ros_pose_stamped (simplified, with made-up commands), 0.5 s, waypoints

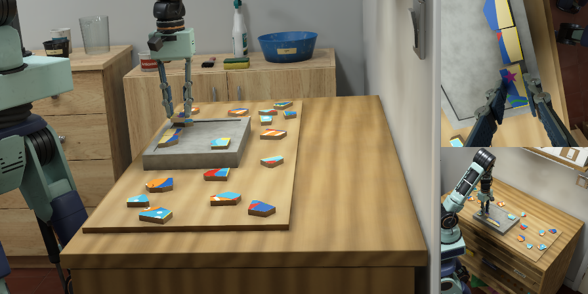R 338 268 97, 0 1 -100, -87 -50 0, 29. Base. Camera 1460 -954 491, -61 74 -29, 78 62 -7
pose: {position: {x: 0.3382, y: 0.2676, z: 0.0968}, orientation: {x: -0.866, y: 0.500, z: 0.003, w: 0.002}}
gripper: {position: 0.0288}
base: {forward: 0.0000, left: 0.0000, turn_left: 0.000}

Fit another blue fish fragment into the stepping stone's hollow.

pose: {position: {x: 0.3306, y: 0.2665, z: 0.0938}, orientation: {x: -0.872, y: 0.490, z: 0.007, w: -0.001}}
gripper: {position: 0.0000}
